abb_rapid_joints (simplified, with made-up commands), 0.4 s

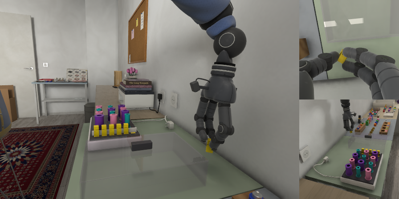R joints 124 35 -133 79 -78 35 45, 860 -399 114, -11 2 -99, 17 99 0, 6, tips 0 -32 176, 15 -3 167, -15 -3 167. Torso joints 503. Base. Camera 556 -750 301, 32 93 -18, 95 -32 4
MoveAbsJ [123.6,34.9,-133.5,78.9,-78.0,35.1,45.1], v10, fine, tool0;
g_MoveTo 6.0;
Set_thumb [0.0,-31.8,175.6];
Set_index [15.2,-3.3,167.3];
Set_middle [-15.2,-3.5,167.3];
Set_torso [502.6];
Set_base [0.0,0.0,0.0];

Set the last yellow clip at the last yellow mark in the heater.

MoveAbsJ [126.1,35.2,-134.6,82.6,-75.7,36.2,30.8], v80, fine, tool0;
g_MoveTo 0.0;
Set_thumb [0.0,-26.3,174.0];
Set_index [15.2,-3.6,167.1];
Set_middle [-15.2,-8.4,164.8];
